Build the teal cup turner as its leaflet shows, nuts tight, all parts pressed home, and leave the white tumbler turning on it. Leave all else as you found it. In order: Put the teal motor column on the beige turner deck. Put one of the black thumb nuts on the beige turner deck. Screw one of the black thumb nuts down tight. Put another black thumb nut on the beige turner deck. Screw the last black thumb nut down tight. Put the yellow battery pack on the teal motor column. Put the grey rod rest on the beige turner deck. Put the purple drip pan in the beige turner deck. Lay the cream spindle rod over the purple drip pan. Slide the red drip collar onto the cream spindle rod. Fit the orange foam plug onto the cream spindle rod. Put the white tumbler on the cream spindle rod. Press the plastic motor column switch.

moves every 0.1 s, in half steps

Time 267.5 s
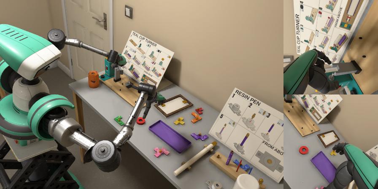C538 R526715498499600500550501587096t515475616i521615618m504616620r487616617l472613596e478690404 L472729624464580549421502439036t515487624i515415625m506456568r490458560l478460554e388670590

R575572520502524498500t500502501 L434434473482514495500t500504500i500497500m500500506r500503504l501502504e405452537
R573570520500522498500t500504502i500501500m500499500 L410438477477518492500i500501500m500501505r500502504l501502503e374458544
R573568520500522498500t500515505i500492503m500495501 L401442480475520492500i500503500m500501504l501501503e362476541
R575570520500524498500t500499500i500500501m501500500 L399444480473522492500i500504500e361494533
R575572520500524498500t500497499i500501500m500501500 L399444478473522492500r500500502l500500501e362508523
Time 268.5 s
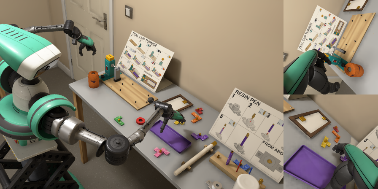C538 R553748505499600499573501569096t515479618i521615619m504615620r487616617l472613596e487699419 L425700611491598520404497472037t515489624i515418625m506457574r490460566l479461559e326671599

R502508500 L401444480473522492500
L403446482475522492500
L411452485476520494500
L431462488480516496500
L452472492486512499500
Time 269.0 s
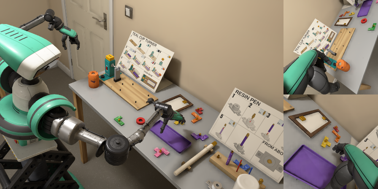C538 R553748505500600500573500569096t515479618i521615619m504616620r487616617l472613596e487700419 L403688605500600502401500489037t515489624i515418625m506457574r490460566l479461559e309683594

L474484496492506499500
R500500500
hold
hold
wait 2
L500500498
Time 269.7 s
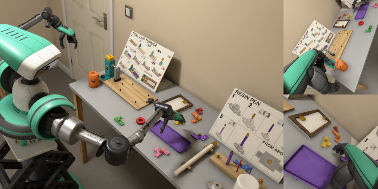C538 R553749505500600500573500569096t515479618i521615619m504616620r487616617l472613596e487700419 L401687605500600500400500490037t515489624i515418625m506457574r490460566l479461559e307684593

L502500498
hold
hold
hold
R498518498500502500500
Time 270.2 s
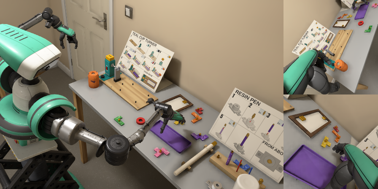C538 R553749505500600500573500569096t515479618i521615619m504616620r487616617l472613596e487700419 L402687605500600500400500490037t515489624i515418625m506457574r490460566l479461559e308684593

R496540496
R496558496
R498558498
R500552500e500506502
R500540500
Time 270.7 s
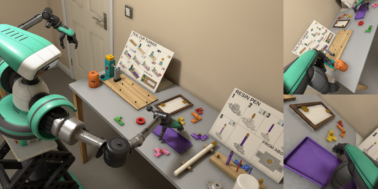C538 R553762504500600500573501568096t515479618i521615619m504616620r487616617l472613596e486702419 L402687605500600500400500490037t515489624i515418625m506457574r490460566l479461559e308684593

R500522500
hold
hold
hold
Rt500507504i500495503m500494503r500494503l500494505
hold
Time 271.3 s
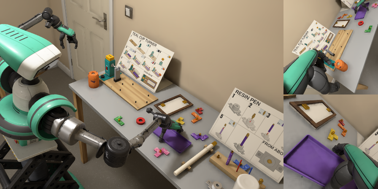C538 R553764504500600500573500568096t515481620i521612620m504613622r487613618l472610598e486703419 L402687605500600500400500490037t515489624i515418625m506457574r490460566l479461559e308684593

Rt500507504i500495503m500494503r500494503
Rt500508503i500495503m500495503r500496503l500495503
Rt500502501i500496503r500496502l500494503
Ri500494502m500494501r500495501l500496502
Ri500498501m500493501r500494500l500500501 L500500500
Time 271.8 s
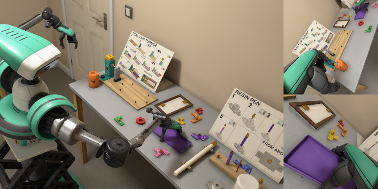C538 R553764504500600500573500568096t515486622i521606624m504606625r487605622l472602603e486703419 L402687605500600500400500490037t515489624i515418625m506457574r490460566l479461559e308684593

Rr500495500
Rm500494500r500495500
Rr500495500l500496502
Rm500494500r500499500l500496502
Rm500493501r500501500l500495502
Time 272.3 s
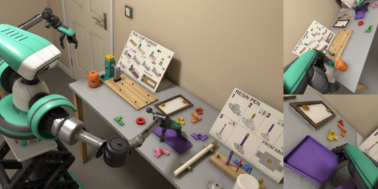C538 R553764504500600500573500568096t515486622i521606624m504602624r487601621l473597606e486703419 L402687605500600500400500490037t515489624i515418625m506457574r490460566l479461559e308684593

Rl500495502
Rm500493501l500495502
Rt500506502i500498501m500498501r500499500l499505498
Rt500511503i500496501m500497500r500498501
Rt500510503m500497501
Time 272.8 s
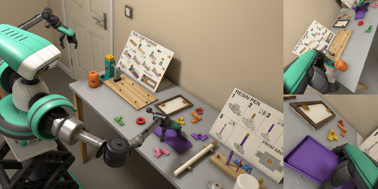C538 R552764504500600500573500568096t515489623i521604625m504601625r487601622l472596607e486703419 L402687605500600500400500490037t515489624i515418625m506457574r490460566l479461559e308684593

Ri500496501m500495500
Rm500494501
Rr500499500
Ri500498501
R498492500
R498472502t500508502i500496501m500493500r500499500l500499500
R493452517
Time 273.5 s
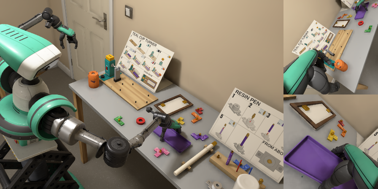C538 R552762504500600500573500568095t515491624i521603625m504599625r487600622l472596607e486702419 L402687605500600500400500490037t515489624i515418625m506457574r490460566l479461559e308684593

R479442540
R465448563
R455462583
R453474593500502500500
R450478596t499507501i500497501m500493500l499502499e519500560
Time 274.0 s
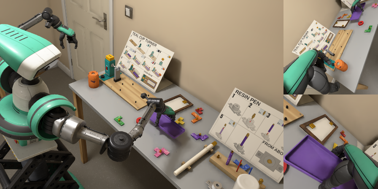C538 R543751521500600500573500568092t515492624i521601626m504598625r487600622l473592608e489702427 L402687605500600500400500490037t515489624i515418625m506457574r490460566l479461559e308684593

R450482596
R450486596
R448490596
R450490594502500502500
R450494596e504500581
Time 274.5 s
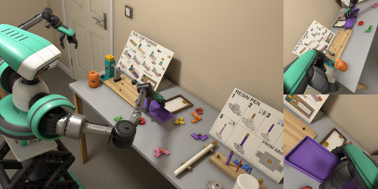C538 R530748546499600500574501567089t515494624i521599626m504596625r487600622l473591609e492703446 L402687605500600500400500490037t515489624i515418625m506457574r490460566l479461559e308684593

R450496596e499498584
R448496596e495498586
R448498596500502500500t499506501i500497500m500494500l499503499e489500587
R448498596e481502591
R448498596e475498592
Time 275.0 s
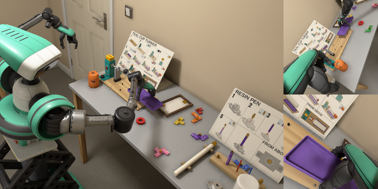C538 R516747570498600500574501567088t514494624i521597626m504596625r487600622l472592608e490703468 L402687605500600500400500490037t515489624i515418625m506457574r490460566l479461559e308684593

R448498594e469494592
R448500594e460494593
R451504590500500498500e453496591
R455514583t500506501m500494500l501500500e449498582
R469526560
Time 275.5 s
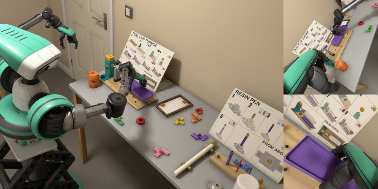C538 R504748592499600499574501567087t514495624i521597626m504595625r487600622l472593608e478702492 L402687605500600500400500490037t515489624i515418625m506457574r490460566l479461559e308684593

R485536531
R497532508
hold
R500502498
R500498498500500498500
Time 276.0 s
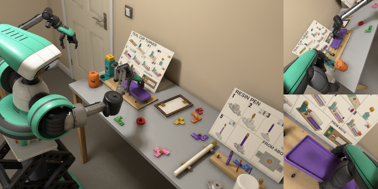C538 R501754598499600500574501567086t515495624i521597626m504595625r487600622l473592608e475704496 L402687605500600500400500490037t515489624i515418625m506457574r490460566l479461559e308684593

hold
hold
R496506500498500500500
R492512501496498498500
R494510502
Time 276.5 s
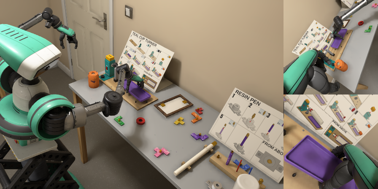C538 R501756598500600499574501567086t515495624i521597626m504595625r487600622l473592608e474704496 L402687605500600500400500490037t515489624i515418625m506457574r490460566l479461559e308684593

hold
hold
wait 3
R500500498
hold
hold
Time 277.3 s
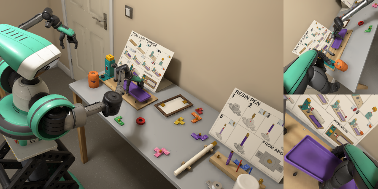C538 R500756598501600498574501567086t515495624i521597626m504595625r487600622l473592608e474705496 L402687605500600500400500490037t515489624i515418625m506457574r490460566l479461559e308684593

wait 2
R500500498
R500502496
R502504496
R502504498
R504504500
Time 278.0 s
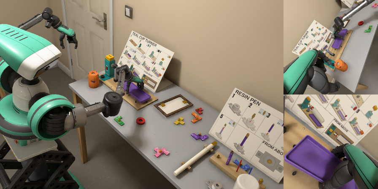C538 R501757597501600498574500567086t515495624i521597626m504595625r487600622l473592608e475705496 L402687605500600500400500490037t515489624i515418625m506457574r490460566l479461559e308684593

R502502500
R500502500
R500504498
R500508498
R500510500
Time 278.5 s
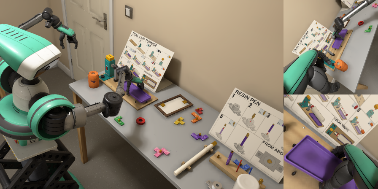C538 R501759597501600498574500567086t515495624i521597626m504595625r487600622l473592608e474706496 L402687605500600500400500490037t515489624i515418625m506457574r490460566l479461559e308684593

R498510500
R498510500
R498510498
R500506500
R500498500
